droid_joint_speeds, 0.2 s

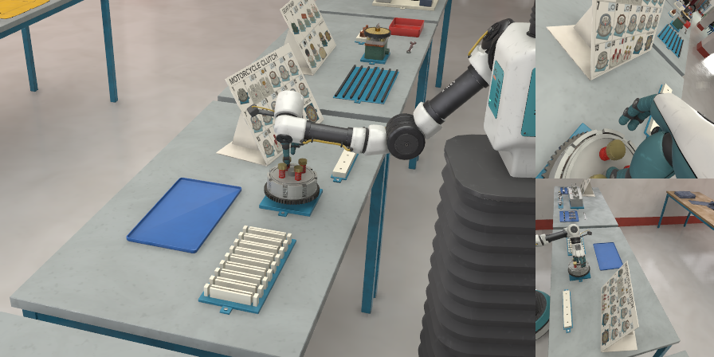R joints 36 1 62 -37 -100 90, 531 -354 127, 0 -1 -100, -11 -99 1, 56, tips 13 13 124, 24 84 125, 7 85 125, -10 40 66, -21 39 59. Torso joints 449. Base. Camera 481 1543 1054, 5 -88 -47, -100 -6 1

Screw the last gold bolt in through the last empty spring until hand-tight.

[0.02, 0.01, 0.06, -0.01, -0.06, -0.05, 0.25, 0.007, -0.011, -0.004, 0.000, 0.000, 0.000, 0.000, 0.000, 0.000, 0.000, 0.000, 0.000, 0.000, 0.000, 0.000, 0.000, 0.000, 0.000, 0.00]
